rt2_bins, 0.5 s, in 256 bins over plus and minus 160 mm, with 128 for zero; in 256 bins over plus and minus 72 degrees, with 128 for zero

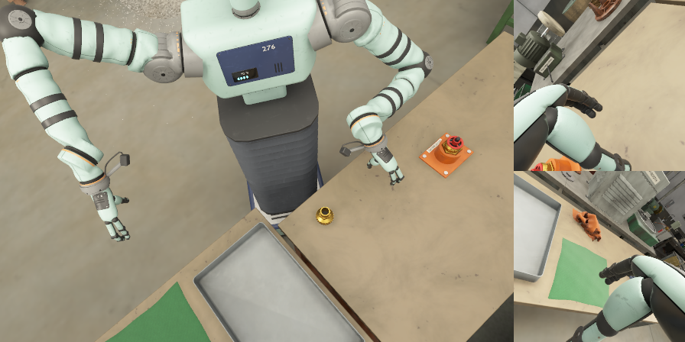R 377 -414 341, 0 0 -100, 100 0 0, 81, tips 13 -10 103, 18 89 104, 3 90 105. L 323 293 160, 0 1 -100, -78 -62 0, 69, tips 13 2 105, 18 -80 105, 3 -80 106. Base. Camera 692 11 1112, -43 -8 -90, 15 98 -16

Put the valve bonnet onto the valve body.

0 128 127 128 128 128 128 0 128 128 128 128 128 128 128 128 128 156 37 102 128 128 128 36 128 128 128 128 128 128 128 128 128 128 128 128
